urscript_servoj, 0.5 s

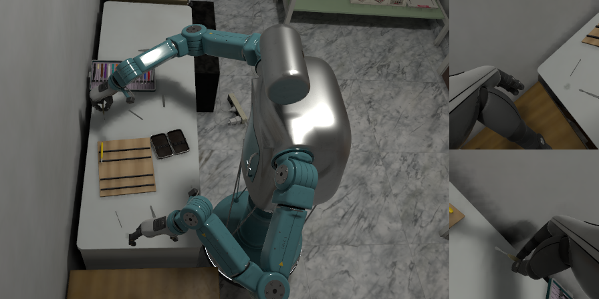R joints 75 37 -70 81 43 -66 42, 650 -242 233, -1 -8 -100, 100 3 -2, 0, tips 15 38 125, 16 56 125, 7 44 72. L joints 34 60 -12 131 51 -90 40, 465 322 334, 0 0 -100, -100 0 0, 96, tips 15 12 123, 21 -106 124, 4 -106 125. Torso joints 256. Base. Camera 471 874 1598, -15 -56 -82, -99 9 13
servoj([1.3050, 0.6504, -1.2165, 1.4110, 0.7478, -1.1516, 0.7313]) # right
rq_move(255) # right
set_thumb([0.015, 0.038, 0.125]) # right
set_index([0.016, 0.056, 0.125]) # right
set_middle([0.007, 0.044, 0.072]) # right
servoj([0.5873, 1.0528, -0.2120, 2.2805, 0.8919, -1.5794, 0.7010]) # left
rq_move(0) # left
set_thumb([0.015, 0.012, 0.123]) # left
set_index([0.021, -0.106, 0.124]) # left
set_middle([0.004, -0.106, 0.125]) # left
set_torso([0.256])
set_base([0.000, 0.000, 0.0000])

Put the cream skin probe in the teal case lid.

servoj([1.3479, 0.7294, -1.2493, 1.2117, 0.7344, -1.0880, 0.5391]) # right
set_thumb([0.015, 0.040, 0.124]) # right
set_index([0.016, 0.054, 0.125]) # right
servoj([0.5857, 1.0519, -0.2138, 2.2788, 0.8895, -1.5779, 0.7001]) # left
